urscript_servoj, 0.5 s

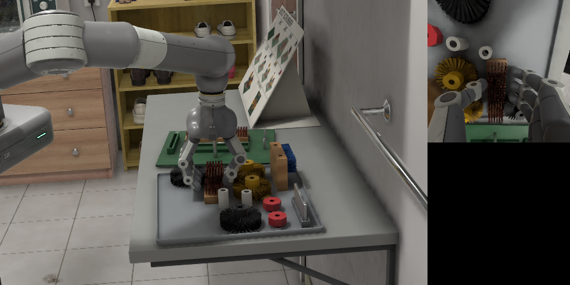R joints 28 69 77 106 -96 88 -153, 532 209 50, -5 -1 -100, -94 -34 5, 48, tips 0 -36 176, 30 34 178, 0 34 178, -30 34 178. Torso joints 720. Camera 1124 -1166 690, -37 86 -35, 93 37 -5
servoj([0.4894, 1.2102, 1.3420, 1.8553, -1.6786, 1.5377, -2.6771])
rq_move(175)
set_thumb([0.000, -0.036, 0.176])
set_index([0.030, 0.034, 0.178])
set_middle([0.000, 0.034, 0.178])
set_ring([-0.030, 0.034, 0.178])
set_torso([0.720])

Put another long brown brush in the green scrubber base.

servoj([0.4893, 1.2104, 1.3387, 1.8472, -1.6771, 1.5377, -2.6856])
rq_move(204)
set_thumb([0.000, -0.022, 0.173])
set_index([0.030, 0.027, 0.177])
set_middle([0.000, 0.026, 0.177])
set_ring([-0.030, 0.027, 0.177])
